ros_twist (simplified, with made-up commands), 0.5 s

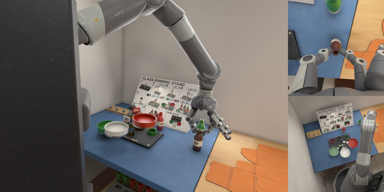R 189 -608 110, 0 0 -100, -68 -73 0, 19, tips 0 -23 176, 30 125 157, 0 19 178, -30 125 157. Base. Camera -484 -129 499, 92 -26 -29, -26 -96 5

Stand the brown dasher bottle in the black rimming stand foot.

twist: {linear: {x: 0.004, y: 0.005, z: 0.042}, angular: {x: 0.00, y: 0.00, z: 0.00}}
gripper: {position: 0.000}
thumb: {thumb_x: 0.000, thumb_y: 0.025, thumb_z: -0.010}
index: {index_x: 0.000, index_y: -0.018, index_z: 0.014}
middle: {middle_x: 0.000, middle_y: -0.039, middle_z: -0.016}
ring: {ring_x: 0.000, ring_y: -0.015, ring_z: 0.012}
cmd_vel: {linear: {x: 0.000, y: 0.000}, angular: {z: 0.000}}
